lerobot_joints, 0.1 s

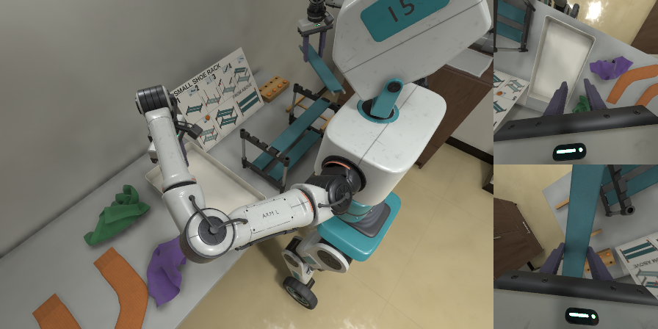R joints 124 55 -115 86 -75 102 62, 468 -389 277, -7 -10 -99, 57 82 -12, 56. L joints 134 66 -114 95 -71 105 58, 421 395 319, 0 0 -100, -50 87 -1, 42. Torso joints 370. Base. Camera -21 598 960, 39 -43 -81, -76 -65 -2
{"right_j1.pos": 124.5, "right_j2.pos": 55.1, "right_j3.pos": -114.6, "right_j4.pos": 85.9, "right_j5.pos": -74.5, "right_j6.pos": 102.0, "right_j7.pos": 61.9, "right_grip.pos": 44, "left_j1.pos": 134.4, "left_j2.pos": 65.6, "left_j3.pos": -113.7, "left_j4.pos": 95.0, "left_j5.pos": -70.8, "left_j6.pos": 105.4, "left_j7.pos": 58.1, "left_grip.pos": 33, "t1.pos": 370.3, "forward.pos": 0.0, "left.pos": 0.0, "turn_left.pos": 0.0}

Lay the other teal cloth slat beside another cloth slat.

{"right_j1.pos": 126.1, "right_j2.pos": 52.9, "right_j3.pos": -113.5, "right_j4.pos": 86.7, "right_j5.pos": -71.2, "right_j6.pos": 104.3, "right_j7.pos": 73.6, "right_grip.pos": 36, "left_j1.pos": 134.4, "left_j2.pos": 65.6, "left_j3.pos": -113.7, "left_j4.pos": 95.0, "left_j5.pos": -70.8, "left_j6.pos": 105.4, "left_j7.pos": 58.1, "left_grip.pos": 33, "t1.pos": 370.3, "forward.pos": -0.1, "left.pos": 0.0, "turn_left.pos": 0.0}
